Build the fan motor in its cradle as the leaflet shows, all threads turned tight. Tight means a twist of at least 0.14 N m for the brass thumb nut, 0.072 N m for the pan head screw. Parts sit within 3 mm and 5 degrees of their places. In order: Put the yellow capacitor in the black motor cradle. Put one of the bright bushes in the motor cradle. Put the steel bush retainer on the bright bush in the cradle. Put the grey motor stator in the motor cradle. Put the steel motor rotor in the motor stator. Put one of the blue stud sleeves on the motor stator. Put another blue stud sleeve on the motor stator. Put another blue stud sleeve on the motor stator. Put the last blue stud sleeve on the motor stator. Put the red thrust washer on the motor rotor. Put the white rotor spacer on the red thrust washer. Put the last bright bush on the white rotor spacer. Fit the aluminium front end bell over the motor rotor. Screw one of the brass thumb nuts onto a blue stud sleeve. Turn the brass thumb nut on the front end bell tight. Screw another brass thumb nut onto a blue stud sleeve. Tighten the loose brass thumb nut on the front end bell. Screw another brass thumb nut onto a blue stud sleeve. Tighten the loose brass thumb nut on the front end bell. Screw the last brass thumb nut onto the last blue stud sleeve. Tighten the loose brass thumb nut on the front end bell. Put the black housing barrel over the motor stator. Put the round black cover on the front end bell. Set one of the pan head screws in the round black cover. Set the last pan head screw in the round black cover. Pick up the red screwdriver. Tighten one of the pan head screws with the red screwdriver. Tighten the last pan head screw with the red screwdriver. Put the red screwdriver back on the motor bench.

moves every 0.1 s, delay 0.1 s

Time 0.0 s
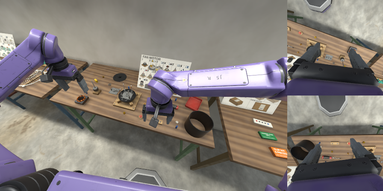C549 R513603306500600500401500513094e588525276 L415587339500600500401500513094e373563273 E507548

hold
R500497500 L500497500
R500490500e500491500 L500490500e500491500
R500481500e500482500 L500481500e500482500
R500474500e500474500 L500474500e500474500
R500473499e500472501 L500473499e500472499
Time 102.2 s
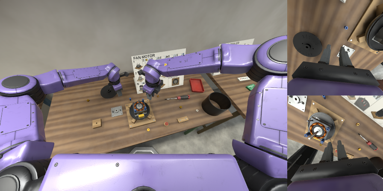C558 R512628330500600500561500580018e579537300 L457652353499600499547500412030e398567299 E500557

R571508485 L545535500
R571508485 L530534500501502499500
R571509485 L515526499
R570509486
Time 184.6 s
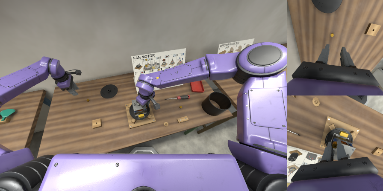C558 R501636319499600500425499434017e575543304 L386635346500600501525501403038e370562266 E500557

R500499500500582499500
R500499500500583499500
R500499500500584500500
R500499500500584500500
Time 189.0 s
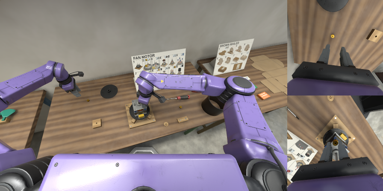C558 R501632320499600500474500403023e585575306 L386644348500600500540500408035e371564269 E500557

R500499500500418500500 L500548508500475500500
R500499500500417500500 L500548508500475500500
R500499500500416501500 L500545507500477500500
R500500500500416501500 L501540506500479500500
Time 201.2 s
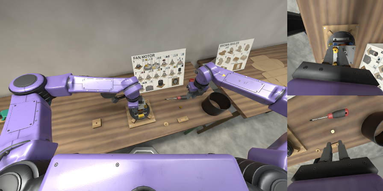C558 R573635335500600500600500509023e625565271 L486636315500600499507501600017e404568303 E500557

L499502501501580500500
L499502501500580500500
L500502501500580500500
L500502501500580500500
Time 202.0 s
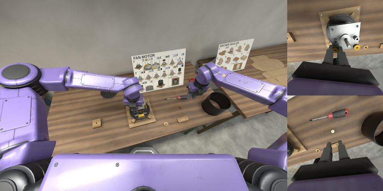C558 R573635335500600500600500509023e625565271 L486636315500600500599500484017e406558303 E500557

L500502501500580500500
L501502501500580500500
L501502501500581500500
L501502501500581500500
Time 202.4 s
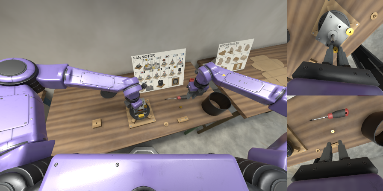C558 R573635335500600500600500509023e625565271 L485636315500600500554500416017e408553303 E500557

L501502501500581500500
L501502501500580500500
L501502500500580500500
L501501500500580500500
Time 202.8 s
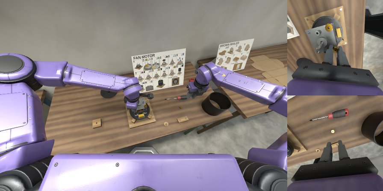C558 R573635335500600500600500509023e625565271 L486636315500600500474500404017e409549303 E500557

L501501500500581500500
L501501500500581500500
L501501500500581500500
L501501500500580500500
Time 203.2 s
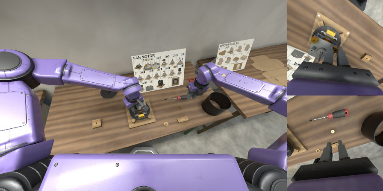C558 R573635335500600500600500509023e625565271 L486636315500600500411500455017e410546302 E500557

L501501500500580500500
L501501500500577500500
L500501500500557500500
L500501500500535500500
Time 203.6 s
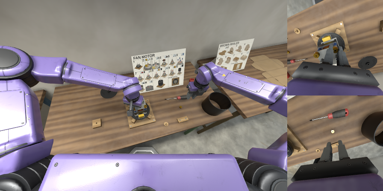C558 R573635335500600500600500509023e625565271 L486636315500600500407500536017e412544302 E500557

hold
hold
hold
hold
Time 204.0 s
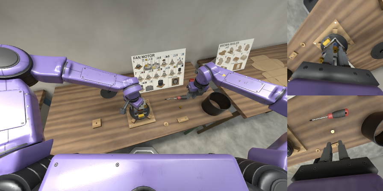C558 R573635335500600500600500509023e625565271 L486636315500600500421500562017e412543301 E500557

L500501500500500500510
L500501500500500500506
hold
hold
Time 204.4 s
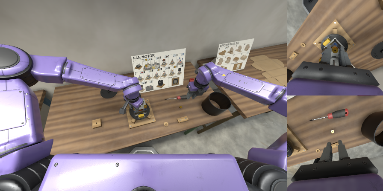C558 R573635335500600500600500509023e625565271 L486636315500600500422500562023e412543301 E500557

L500498500500497500500
L500489499500480500500
L500481500500461500500
L500481500500442500500
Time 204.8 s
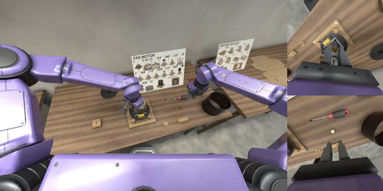C558 R573635335500600500600500509023e625565271 L486635315500600500416500555023e412543301 E500557

L500487500500431500500e492503498
L500494500500426500500e493506500
L500498500500423499500
L500500500500423499500
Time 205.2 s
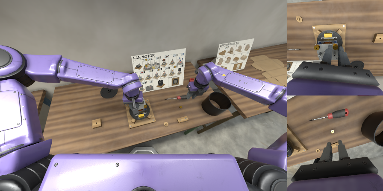C558 R573635335500600500600500509023e625565271 L486631315500600500401500488023e410543300 E500557

L500500500500422500500
L500500500500422500500
L500500500500422500500
L499500500500422500500
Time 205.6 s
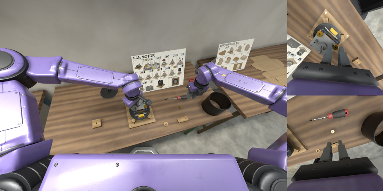C558 R573635335500600500600500509023e625565271 L486631315500600500441500419023e409545301 E500557

L500500500500422500500
L500500500500422500500
L500500500500422500500
L500500500500422500500
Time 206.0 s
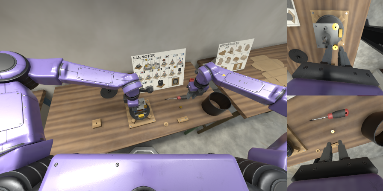C558 R573635335500600500600500509023e625565271 L486631315500600500519500402023e408547301 E500557

L500500500500421500500
L499500499500421500500
L499500500500422500500
L500500500500422500500
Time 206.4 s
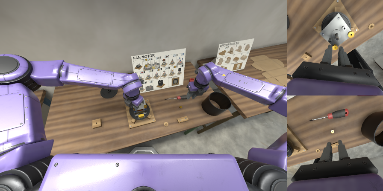C558 R573635335500600500600500509023e625565271 L486631315500600500585500447023e407550302 E500557

L500500500500422500500
L500500500500422500500
L500500499500422500500
L500500499500422500500
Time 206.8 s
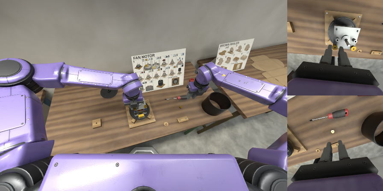C558 R573635335500600500600500509023e625565271 L486631315500600500597500526023e406553302 E500557

L500500499499422500500
L500500500499422500500
L500502500499422500500e496520501
L500510500500425500500
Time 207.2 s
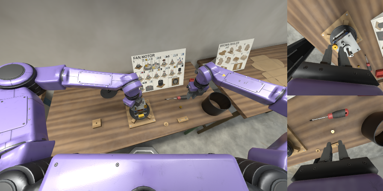C558 R573635335500600500600500509023e625565271 L486631315500600499547501588023e405557302 E500557

L500518500500431500500
L500518500500451500500
L500512500500471500500
hold
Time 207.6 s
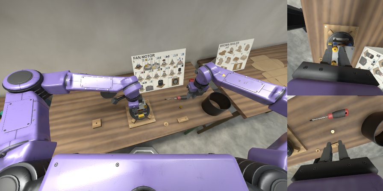C558 R573635335500600500600500509023e625565271 L486636315501600499482501598023e404564303 E500557

hold
hold
hold
L500500500500500500477
hold
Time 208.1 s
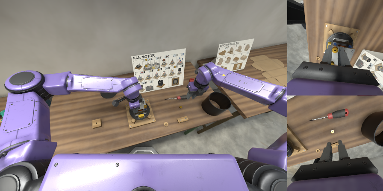C558 R573635335500600500600500509023e625565271 L486636315501600500475501597023e404566303 E500557

hold
hold
L500500500500504500500
L500500500500524500500
L500500500500548500500
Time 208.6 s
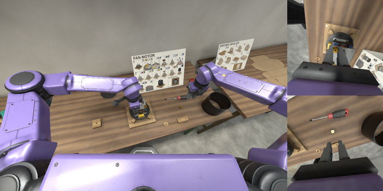C558 R573635335500600500600500509023e625565271 L486636315501600499475501597017e404566303 E500557

L500500500500567500500
L500500500500577500500
L500500500501580500500
L500500501501582500500
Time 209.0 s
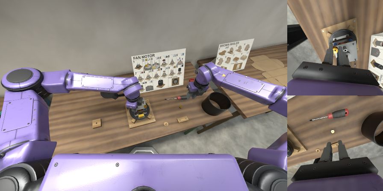C558 R573635335500600500600500509023e625565271 L486636315500600499531501595017e405562303 E500557

L500500501501582499500
L500500501501583499500
L500500501501582499500
L500500501501583499500
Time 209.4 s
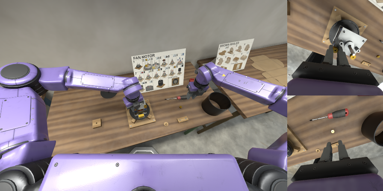C558 R573635335500600500600500509023e625565271 L486636315500600499592500538017e406557303 E500557

L500499501501582499500
L500499501501582499500
L501499501501582499500
L501499501501583499500
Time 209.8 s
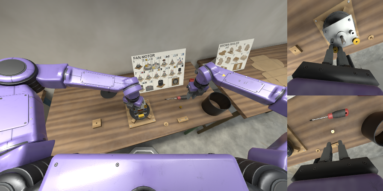C558 R573635335500600500600500509023e625565271 L486636315500600499589500454017e408553303 E500557

L501499501501583499500
L501499501501583499500
L501499501501583499500
L501499501501582499500
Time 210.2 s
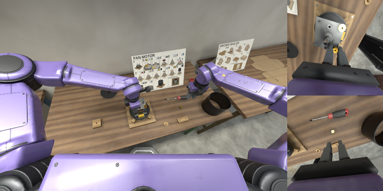C558 R573635335500600500600500509023e625565271 L486636315500600500522499403017e409549302 E500557

L501499500501582499500
L501499500501582499500
L501499500501583499500
L501499500501583499500
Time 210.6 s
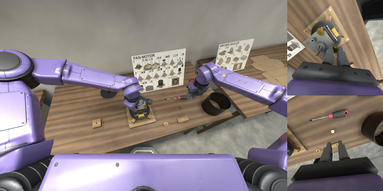C558 R573635335500600500600500509023e625565271 L485636315501600500441500420017e410546302 E500557

L501499500501583499500
L501499500501582499500
L501499500501582500500
L501499500501578500500
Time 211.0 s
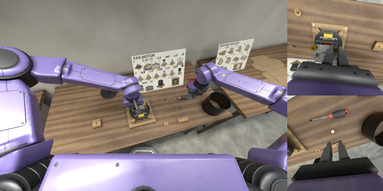C558 R573635335500600500600500509023e625565271 L486636315501600499400501494017e411544301 E500557

L501499500501559500500
hold
hold
L500499500
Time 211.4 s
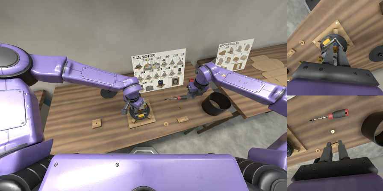C558 R573635335500600500600500509023e625565271 L486636315500600499419501558017e412542301 E500557

hold
hold
L500499500500500499510
L500499500500500499506
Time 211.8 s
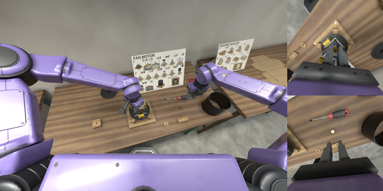C558 R573635335500600500600500509023e625565271 L486636315500600499421501562017e412542301 E500557

hold
hold
L500499499500497500500
L500491499500481501500
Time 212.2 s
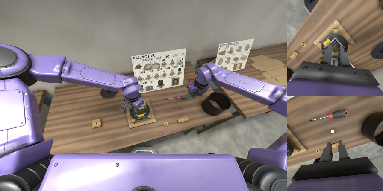C558 R573635335500600500600500509023e625565271 L486636315501600499421501562023e412542301 E500557

L500482500500461501500
L500482500500443500500
L500488500500432500500
L500495500499426500500
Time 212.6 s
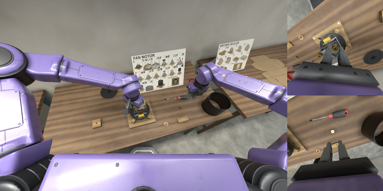C558 R573635335500600500600500509023e625565271 L486633315501600500407501536023e411541300 E500557

L500499500499423500500
L500500501499422500500
L500500500499422500500
L500499500500422500500
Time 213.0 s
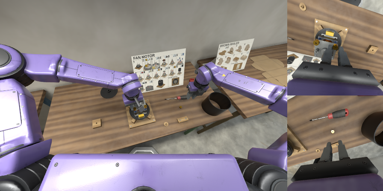C558 R573635335500600500600500509023e625565271 L486631315501600500409501459023e410542300 E500557

L500500500500422500500
L500500500500422500500
L500500500499421500500
L499500500499421500500
